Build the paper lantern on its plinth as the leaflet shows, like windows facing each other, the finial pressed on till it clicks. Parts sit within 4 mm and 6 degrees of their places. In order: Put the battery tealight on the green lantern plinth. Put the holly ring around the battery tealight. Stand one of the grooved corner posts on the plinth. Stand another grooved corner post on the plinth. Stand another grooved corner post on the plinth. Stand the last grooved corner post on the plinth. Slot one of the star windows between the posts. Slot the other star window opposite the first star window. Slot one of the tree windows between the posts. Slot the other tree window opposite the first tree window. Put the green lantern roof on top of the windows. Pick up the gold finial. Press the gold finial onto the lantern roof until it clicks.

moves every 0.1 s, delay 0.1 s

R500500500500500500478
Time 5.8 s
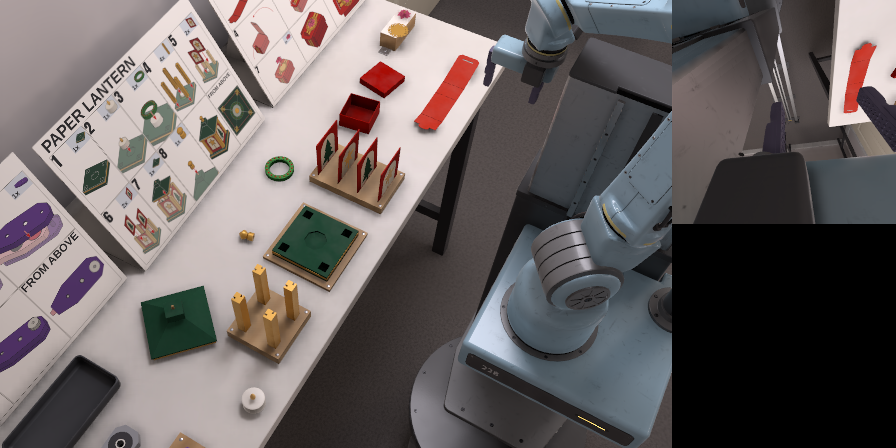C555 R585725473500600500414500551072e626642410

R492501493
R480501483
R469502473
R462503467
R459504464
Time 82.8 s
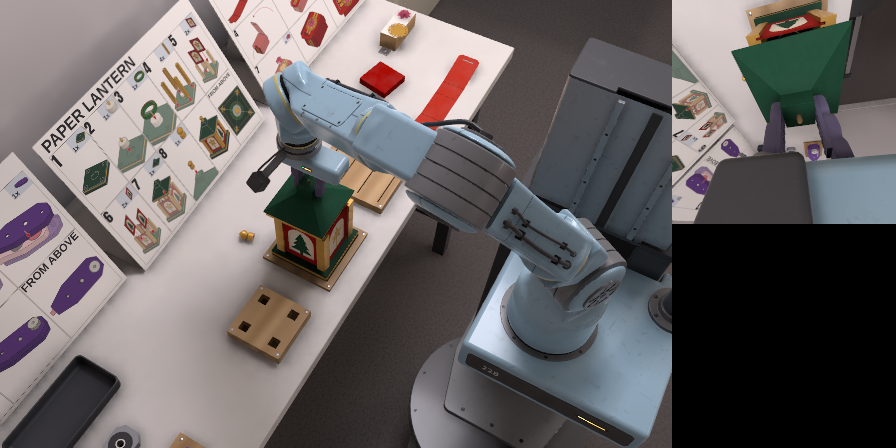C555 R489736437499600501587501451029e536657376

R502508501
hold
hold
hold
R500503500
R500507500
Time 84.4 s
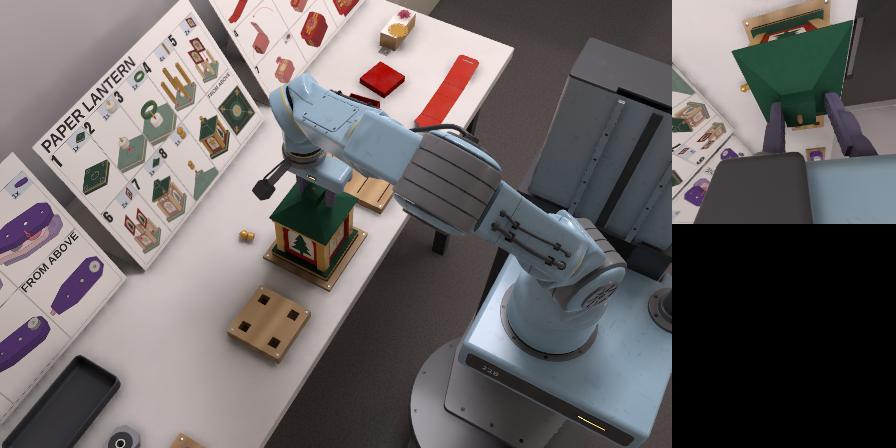C555 R490743438499600501587501451041e532659376

R499487500
R496474501501502500489
R489468503502512499500
R480471505502523498500
R469489506503533497500
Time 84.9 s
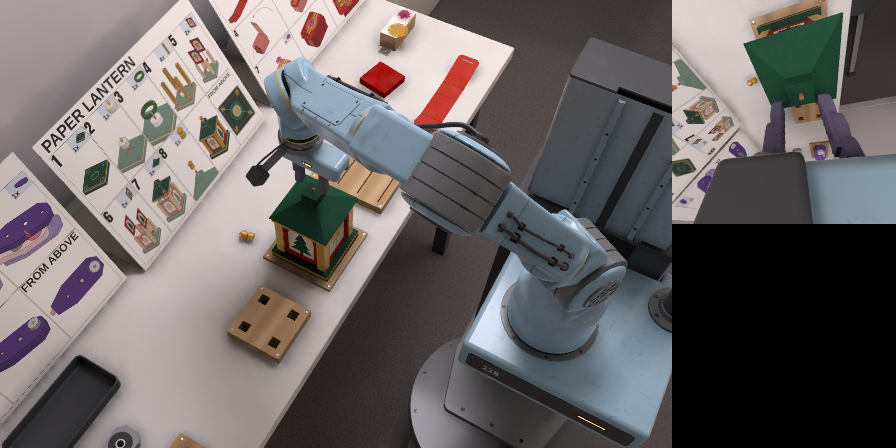C555 R488733439500600503583502444030e534658375

R462508508503540496500
R457524509503543495500
R459531509502542495500
R466536507501537496500
R474540505501530497500
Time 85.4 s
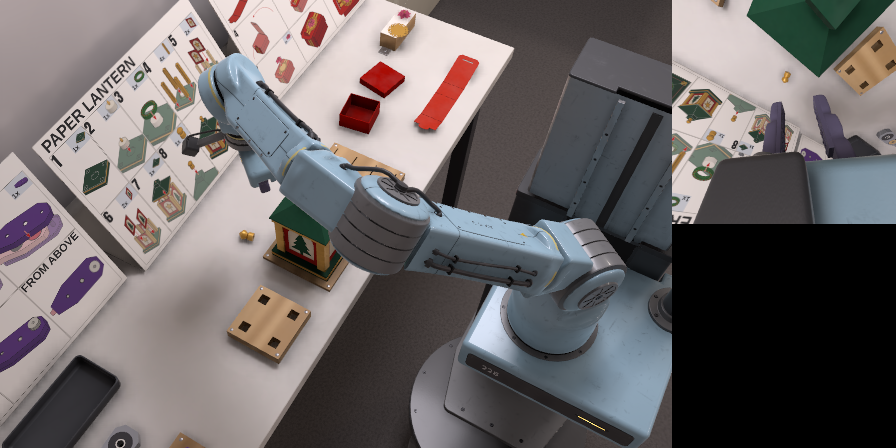C555 R468737443510599505527502404030e512681376

R484543503500522497500
R492545502500515498500
R497545501500512499500
R500543500500511499500e488534497
R500538500500510499500
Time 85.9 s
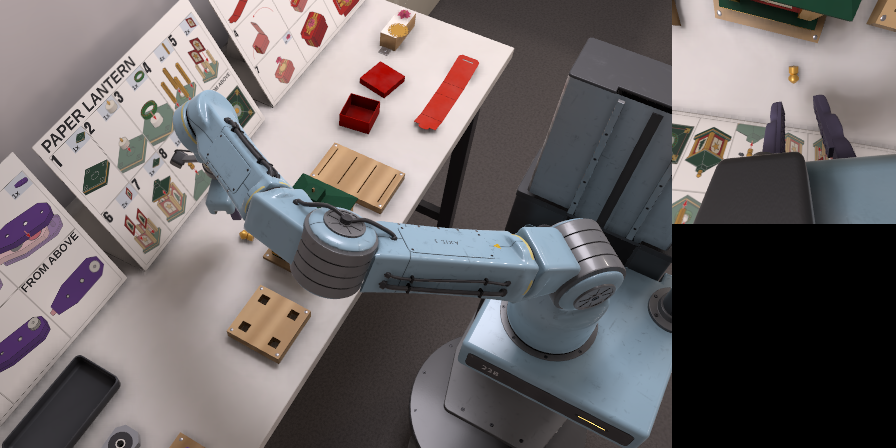C555 R459759444515599500488502401030e500702379

R500530500500508500500
R501516500499504500500
hold
R500500500500500500500
hold
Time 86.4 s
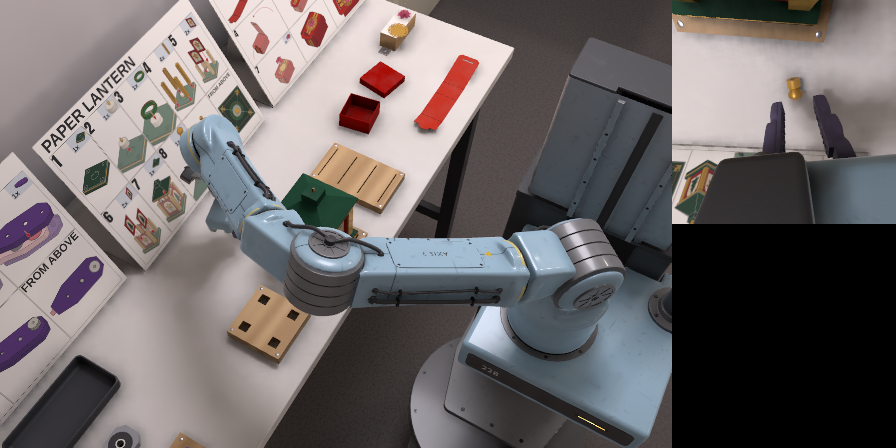C555 R459772444516599497477501403030e497712379

R500502500
R502511499500501500500
R503520498500502500500
R503520497500502500500
R502514498500501500479
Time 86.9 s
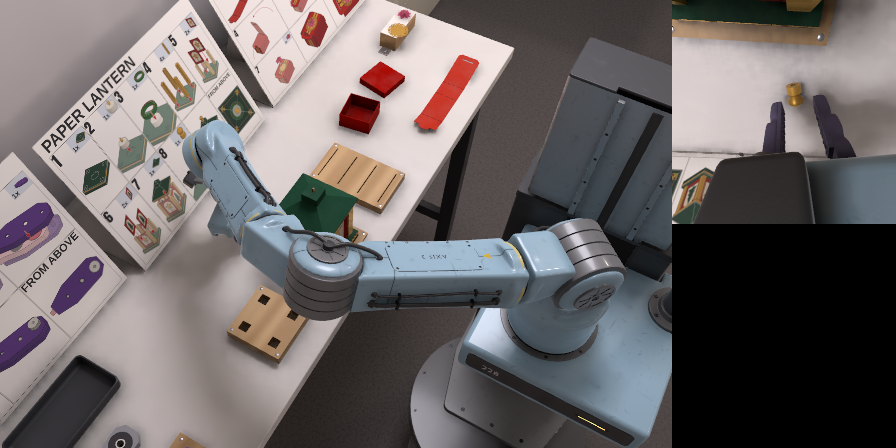C555 R460777444516599498475502403030e496715378

R501507499
hold
hold
hold
R500500500
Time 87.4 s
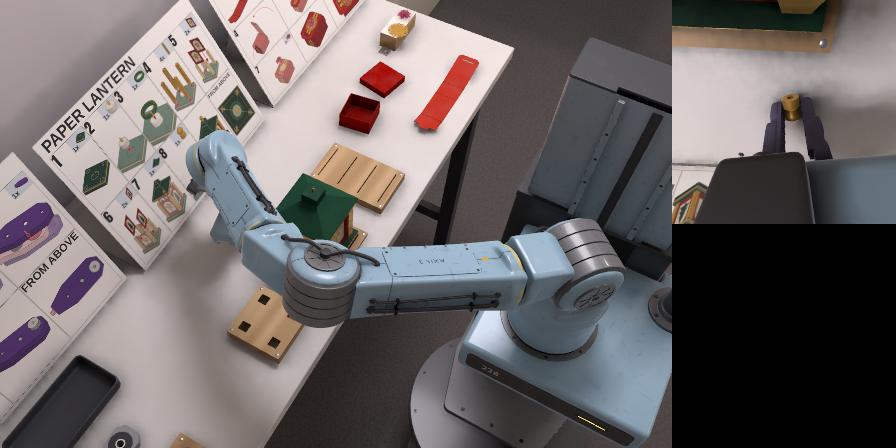C555 R461780443516599497474502403017e496717377

R500498500500499501500
R499485500501497504500
R499469500502495508500
R498456500503492512500
R497450500503489515500e515463488
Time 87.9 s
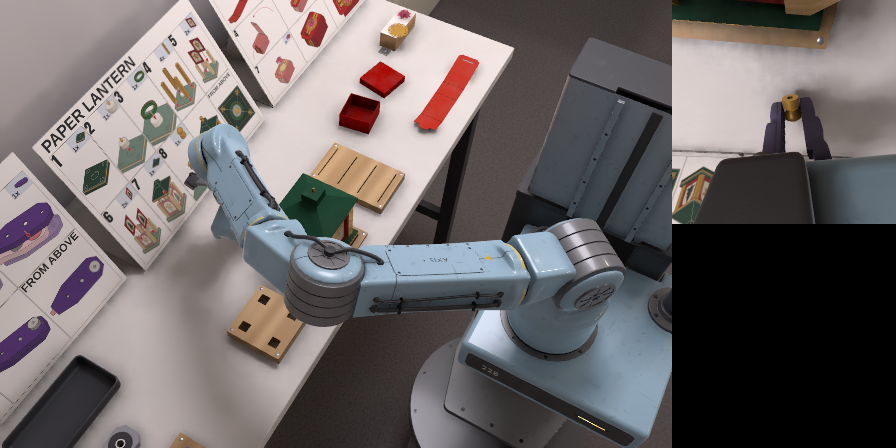C555 R460774443510599499478502402017e498712375

R497446501502488516500e518460490
R499446501501488517500
R504449501500485522500
R511456501499482526500
R518468501497481528500
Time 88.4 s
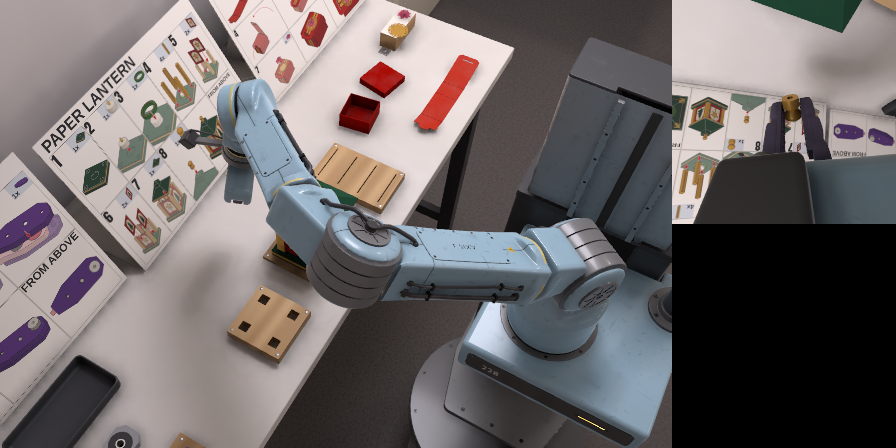C555 R460746443477597501501502400017e509688371

R522480501495481528500e532452522
R525486500493481528500
R527488496490480527500
R529488494489479527500
R528488491487479525500e521478556
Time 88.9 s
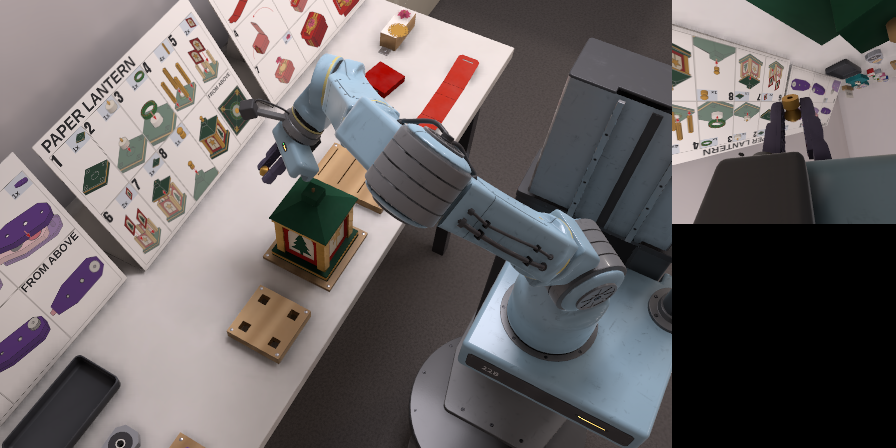C555 R473735443435573476536501407017e527662386

R527488489485480524500e508493549
R526491489485481522500e503501548
R524496490485483518500
R518501493488488512500
R509508497494494506500
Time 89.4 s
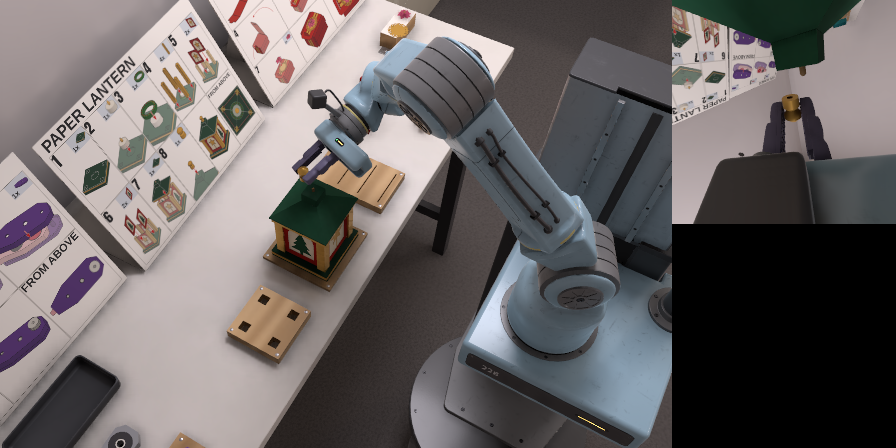C555 R487730437428532438566503425017e534656413

R504510498e499504514
R501506499
hold
hold
hold
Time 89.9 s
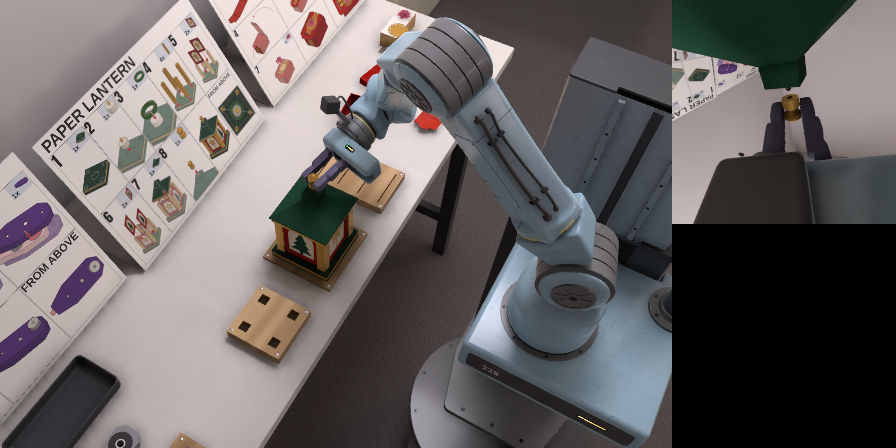C555 R490733436430524433569503428017e535658420

R500503500
R499505499
R499507499
R500507500
hold
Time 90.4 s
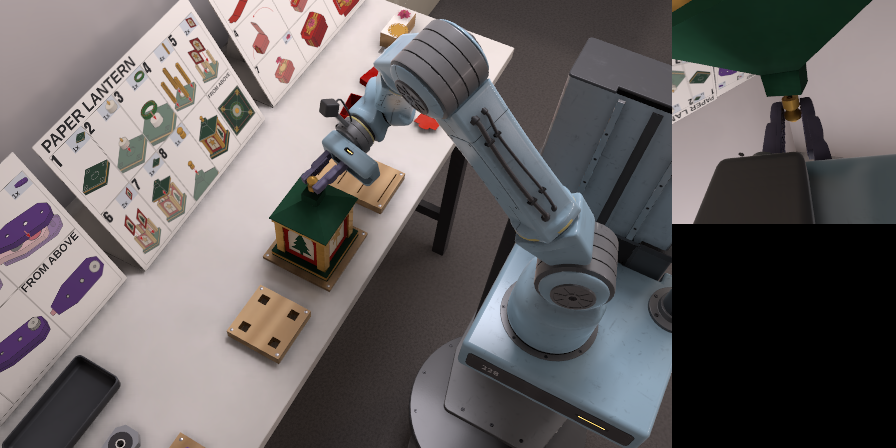C555 R490735436430525433569503428017e533659420

R500501500
hold
hold
R500502500
R500504500
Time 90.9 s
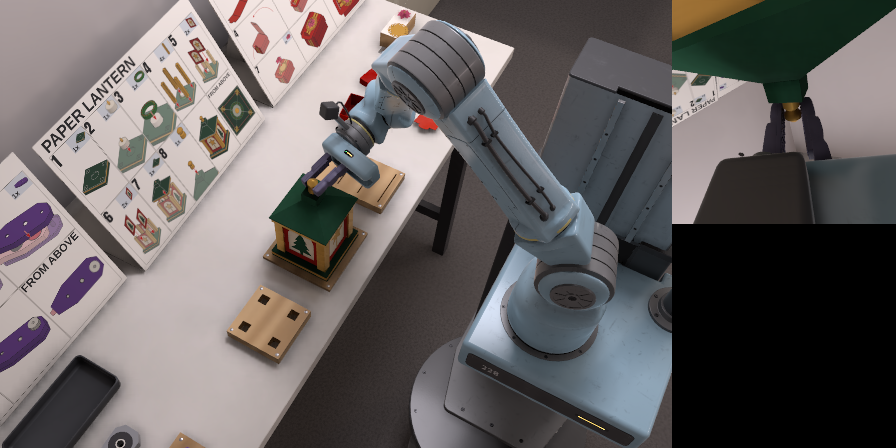C555 R490736436430525433569502428017e533659421

R500506500
R500507499500500500500
R500507499
hold
R499504499
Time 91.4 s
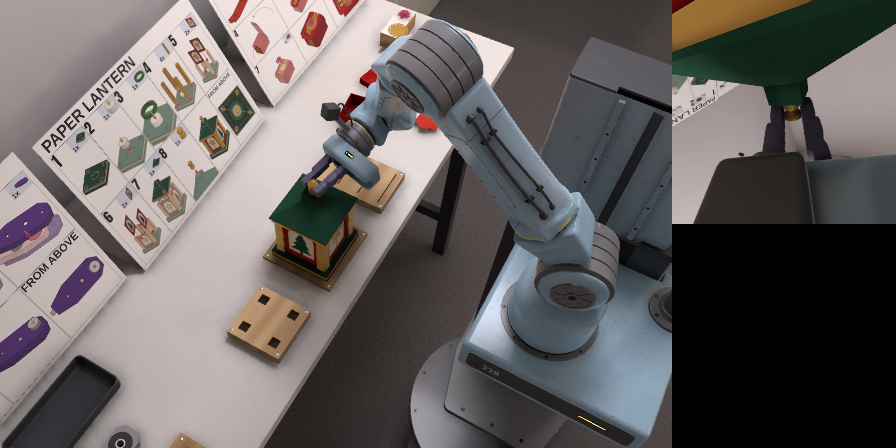C555 R490737436429523433569502428017e532660422

R499501499
R500498500
R500496500
R500496500
hold
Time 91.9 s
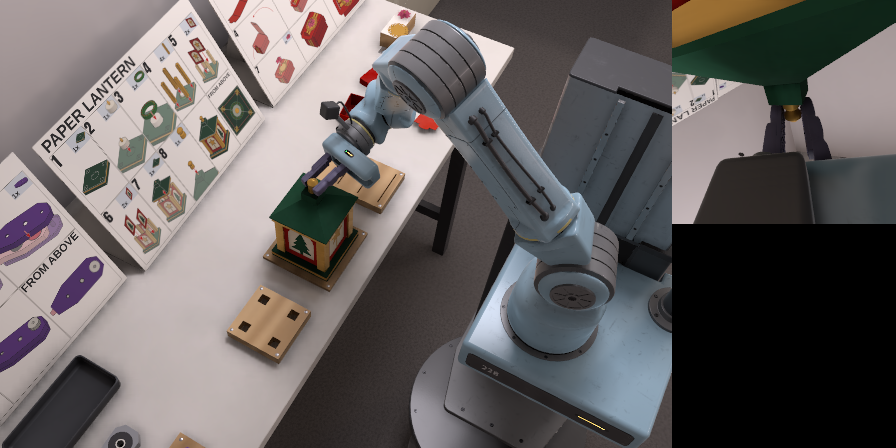C555 R490736436430524433569502428017e533659421

hold
hold
R500503500
R500505500500500500513
R500504500
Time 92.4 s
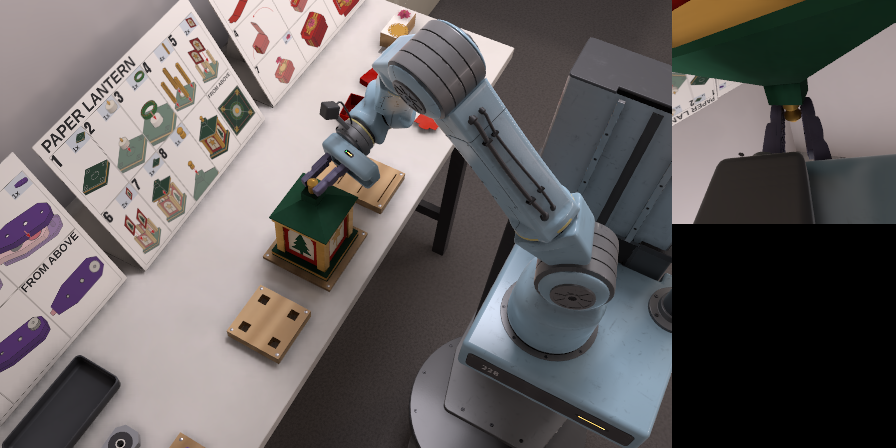C555 R490736436430524433569502428017e533659421

hold
hold
R500498500
R499488501
R498476503500500500540
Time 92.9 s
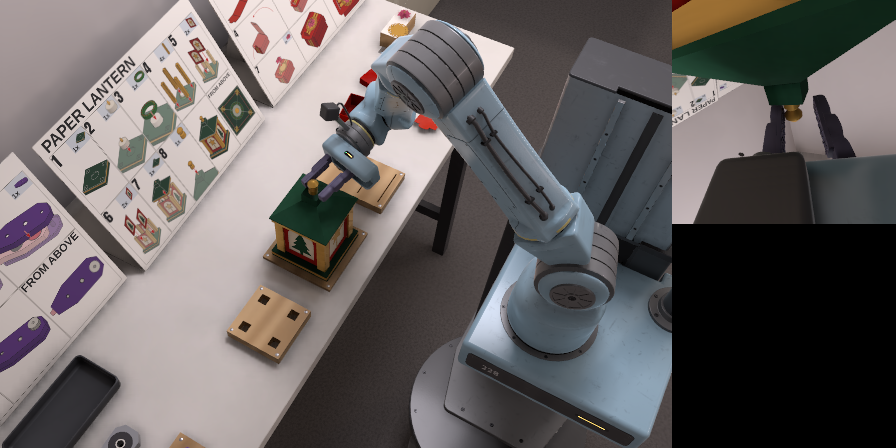C555 R490736436430524433569502428030e533660421

R500465507500500500540
R502457513500500500540
R503454518
R503456520
R502466517
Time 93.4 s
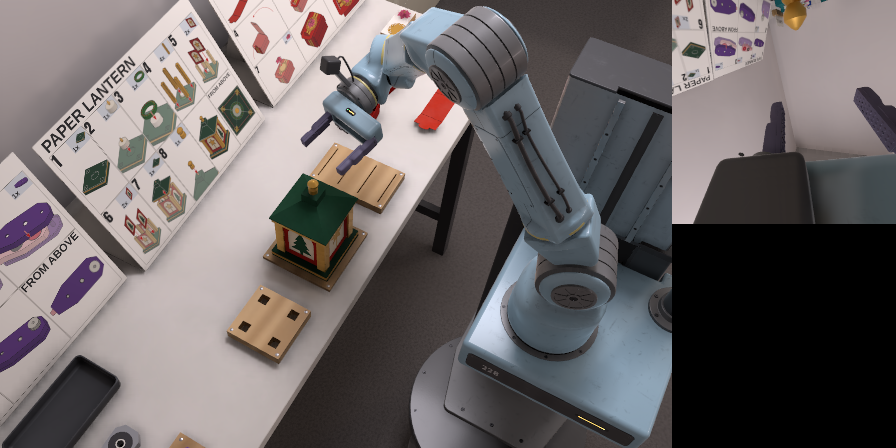C555 R490715442430524433569502428072e544651417

R502476512
R501488506
hold
hold
hold
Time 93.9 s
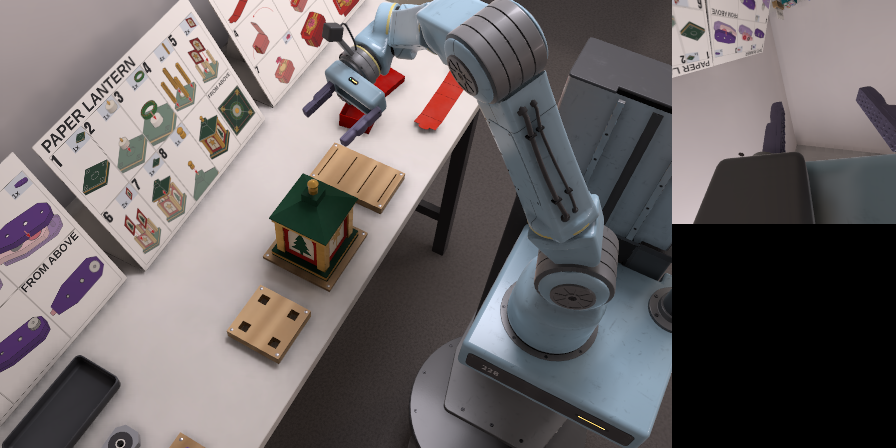C555 R491706447430524433569502428072e549648417

hold
hold
hold
hold
hold
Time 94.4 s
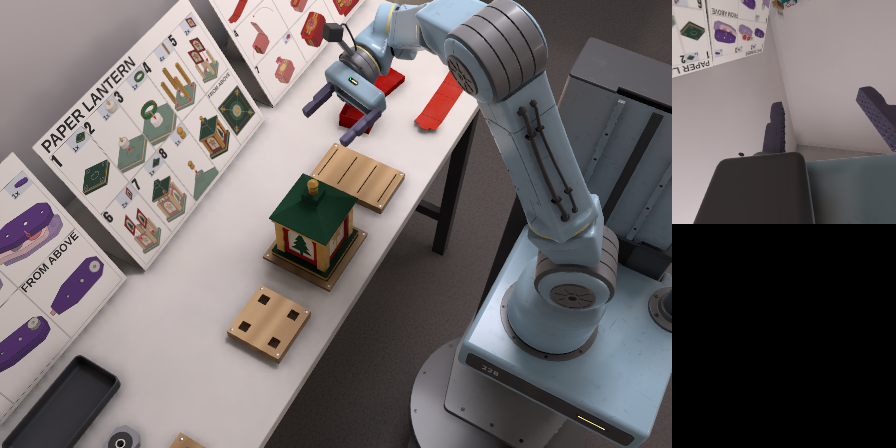C555 R491706446429524433569502428072e549648417

hold
hold
hold
hold
hold
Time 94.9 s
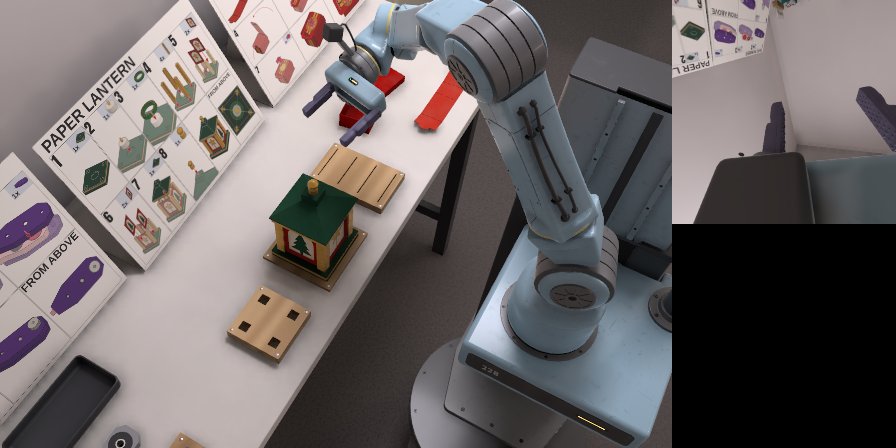C555 R491706446429524433569502428072e549648417

done
